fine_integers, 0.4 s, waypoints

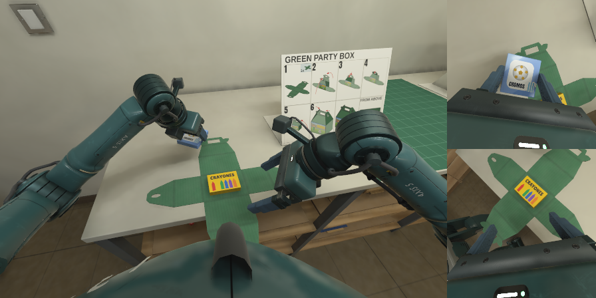R 330 -75 971, 17 53 -83, 94 -34 -2, 110. L 511 111 961, 49 -16 -86, -31 -95 -1, 69. Base. Head 2 45. Camera 111 3 1300, 71 2 -71, 3 -100 0
32950,-7525,97058,-22294,-15454,-6520,11000,51101,11118,96148,29176,-4703,8030,6881,0,0,0,325,7851

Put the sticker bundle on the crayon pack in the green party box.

32944,-7564,97061,-22293,-15449,-6530,11000,51088,11065,96159,29186,-4711,8026,5916,259,-375,1897,316,7849
